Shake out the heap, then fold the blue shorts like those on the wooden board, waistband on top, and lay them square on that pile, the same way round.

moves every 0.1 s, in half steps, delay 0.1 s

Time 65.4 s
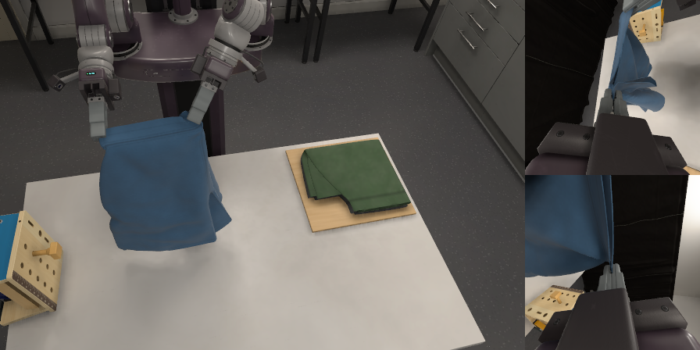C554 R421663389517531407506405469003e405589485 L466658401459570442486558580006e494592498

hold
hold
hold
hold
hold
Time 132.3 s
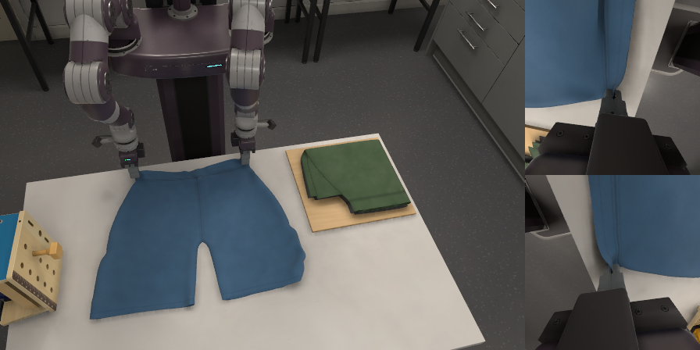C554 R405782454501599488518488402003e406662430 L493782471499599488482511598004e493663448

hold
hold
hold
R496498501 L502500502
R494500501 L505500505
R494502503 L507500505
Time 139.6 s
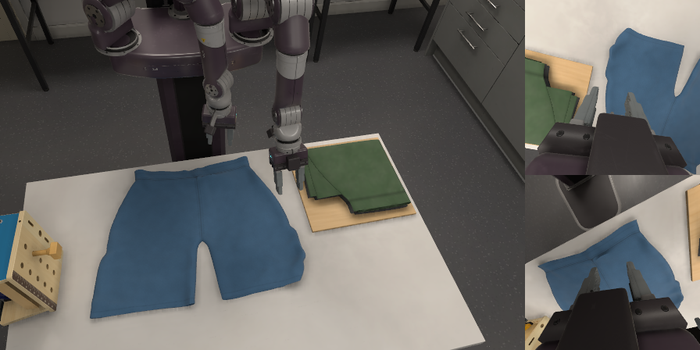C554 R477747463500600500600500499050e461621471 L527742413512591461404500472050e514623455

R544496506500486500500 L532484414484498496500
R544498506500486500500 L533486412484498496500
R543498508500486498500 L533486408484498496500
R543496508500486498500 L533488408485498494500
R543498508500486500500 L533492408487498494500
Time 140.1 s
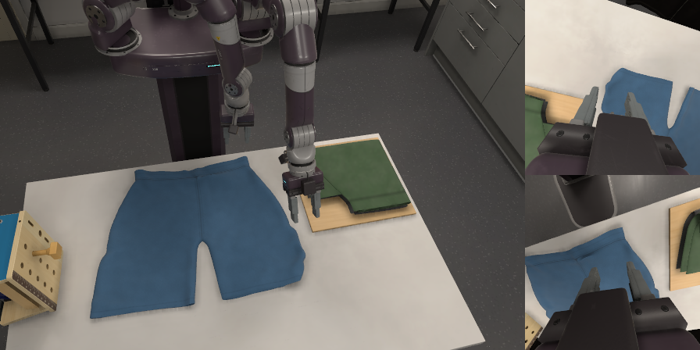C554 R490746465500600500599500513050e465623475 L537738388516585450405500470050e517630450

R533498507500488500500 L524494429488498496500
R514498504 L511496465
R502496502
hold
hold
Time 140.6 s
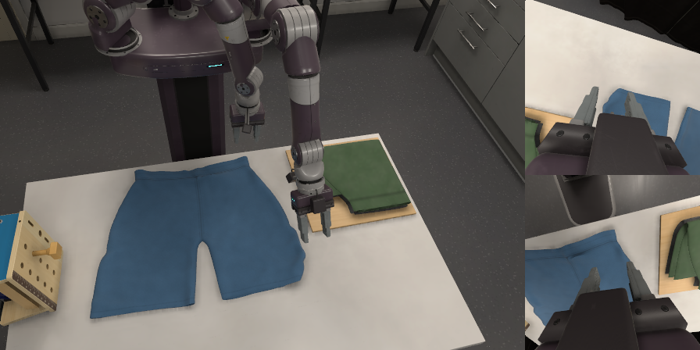C554 R494746466500600500598500518050e467625476 L540738378518582446405500469050e517634448

hold
hold
R496500499
L496496501
hold
R498498502
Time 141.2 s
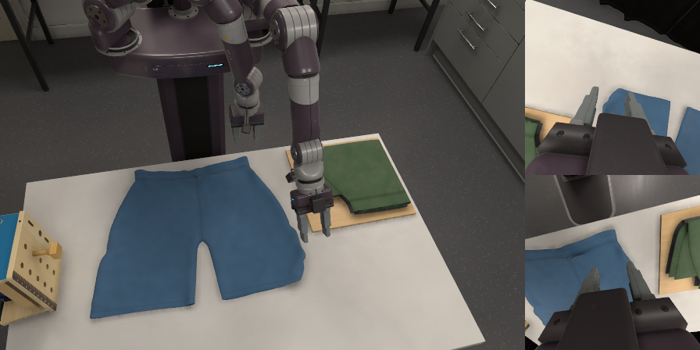C554 R494746465500600500598500518050e466625476 L540738378518582446405500469050e517634448

hold
hold
R498506502e500510500 L498506500e500510498
R498522502e500524500 L498520502e500524498
R498536502e502536498 L498536502e500538498
R498542502e505542497 L498542502e501544496
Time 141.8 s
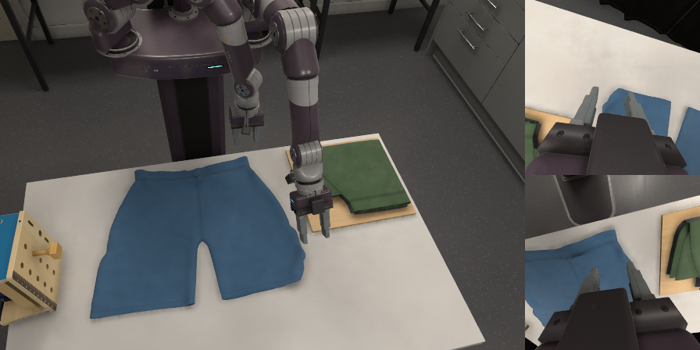C554 R494751465500600500598500518050e467629476 L540742378518582446405500469050e517639448

R498536502e504536499 L498536502e500540498
R498532502e502532498 L498530502e500534500
R498526502e500528500 L498524502e500530500
R498526502e498530500 L498526502e502530498
R498528500e500532500 L498528502e500532498
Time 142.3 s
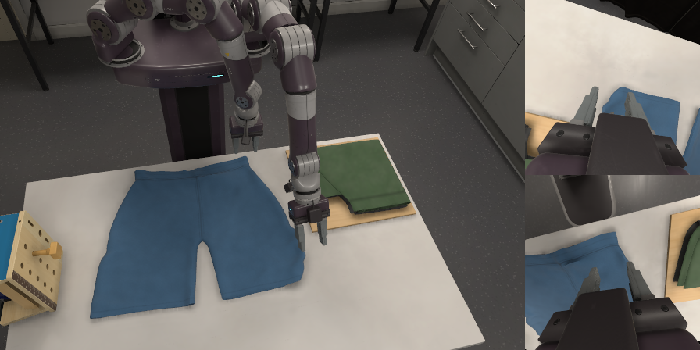C554 R494759465500600500598500518050e467638476 L540751378518582445405500469050e518648448

R498528500e498530500 L497528504e500530500
R498530502e500532500 L498528502e500532500
R500530502e502532500 L498530502e500534500
R498528502e500530500 L498526502e500532500
R498528502e500530500 L498526502e500532500
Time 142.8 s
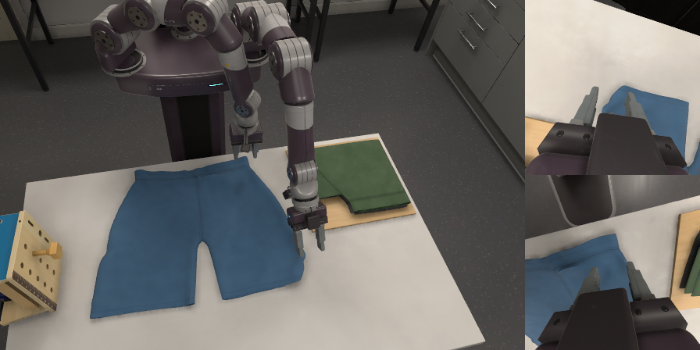C554 R494768465500600500598500518050e467646476 L540760378518582446405500469050e518656448

R498528502e500530500 L498526502e500532500
R498518502e496522501 L498516502e500524502
Re494510501 L498504502e500510500
hold
hold
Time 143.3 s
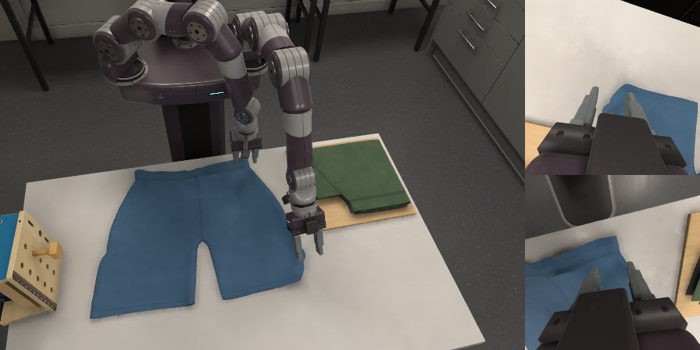C554 R494772465500600500598500518050e466651476 L540764378518582445405500469050e517660448

hold
hold
hold
Re502502500 Le499508506
hold
hold
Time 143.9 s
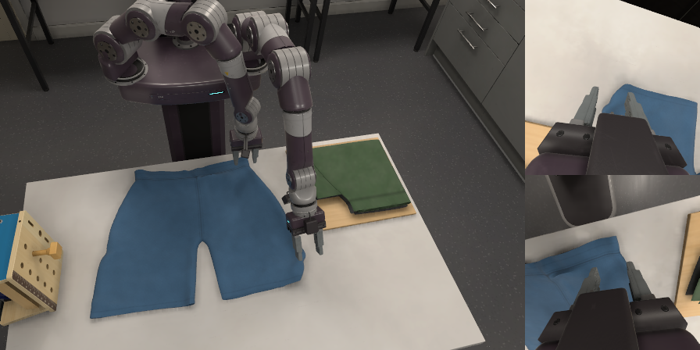C554 R494773465500600500598500518050e466651476 L540764378518582445405500469050e517661449

hold
R502506514500500500492 L496504497502502500496
R504512527 L495508495
R504516531 L495510495504502501500
R504516527 L495508495504502501500
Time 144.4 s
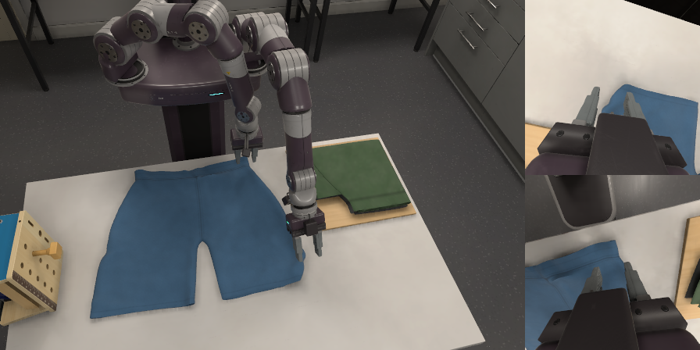C554 R495774469499600500598501518042e468653479 L540765377517583446405500470046e517663448

R503516521 L495508495504502501500
R500516514 L495508495504502501500
R499516508500500498500 L495510495
R497516506 L495510495502502500500
R497516504 L495508495504504503500
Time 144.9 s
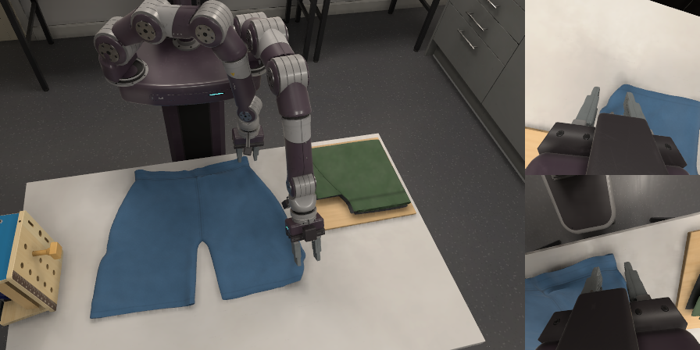C554 R496779473500600500598500518042e470656480 L539768375515585449404500471046e517666447

R498518502 L495508495
R500518502 L495508495502502502500
R500516502 L494508497504502503500
R498510502 L494504497
hold
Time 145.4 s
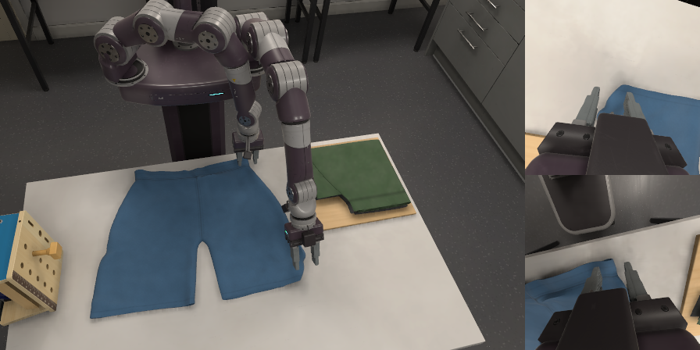C554 R496784473500600500598500518042e472661480 L538771374513587452404500473046e517670446

hold
hold
hold
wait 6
R495498503501500494500
R494500503501500490500
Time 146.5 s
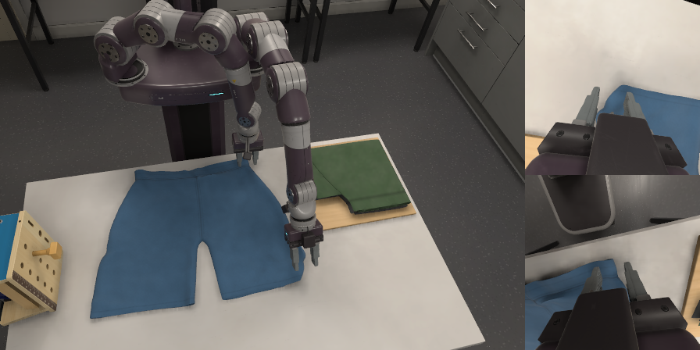C554 R496784473502600500598498518042e472660480 L538771374513587452404500473046e517670446

R494502501501500492500
R498504500
hold
R498500502
hold
hold
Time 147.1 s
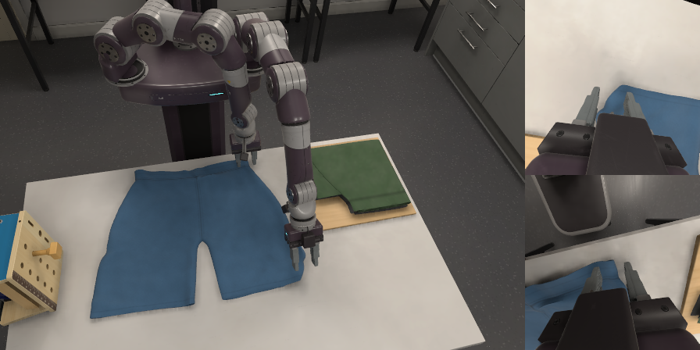C554 R495785473505600501598495518042e471660479 L538771374513587452404500473046e517670446

R498502502
R498504502500500500492
R494504501
R490504499500500500488
R490504499
R490504501500500500490
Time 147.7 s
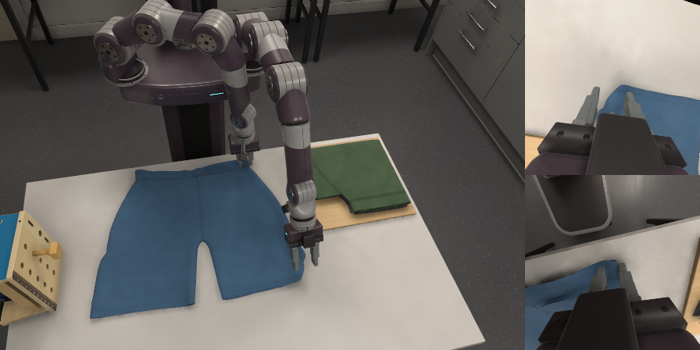C554 R494785473505600501598495518016e471660479 L538771374513587452404500473046e517670446

R488502500
R488502500500500498492
R488504500500500500492
R488502502500500500495
R490502503500500500495
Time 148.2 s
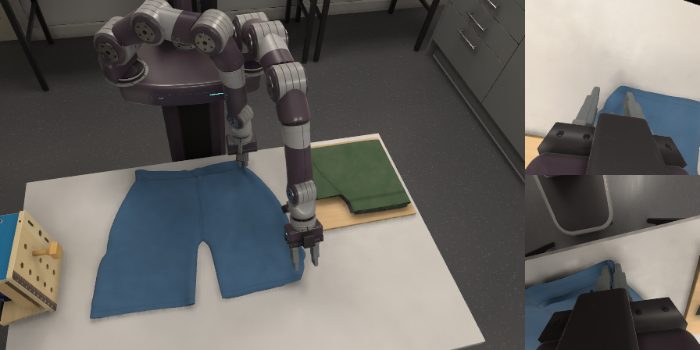C554 R492785472506600501598494518008e470660478 L538771374513587452404500473046e517670446

R492502501
hold
hold
hold
L496512499502500500500
R496500501 L496524497504502501500
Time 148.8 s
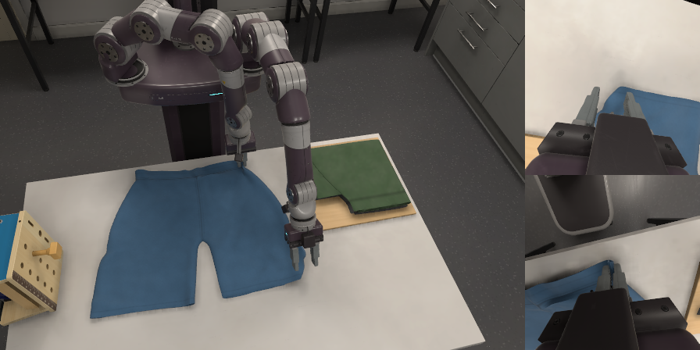C554 R491785472505600501598494518008e470660478 L538772374513587452404500473046e517671446

L496530497504502501500
R496498501 L496526497504502501500
L494524497
R496498501 L494522497
R496496501 L496522499
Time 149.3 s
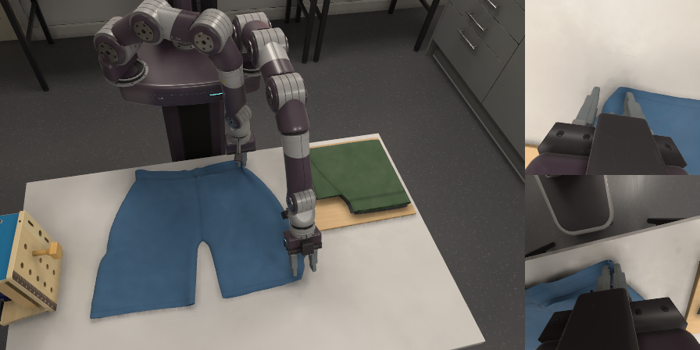C554 R491785472505600501598495518008e470659478 L537780372512589455403500475046e517679444

L496516497
L496510499
L498506502
hold
hold
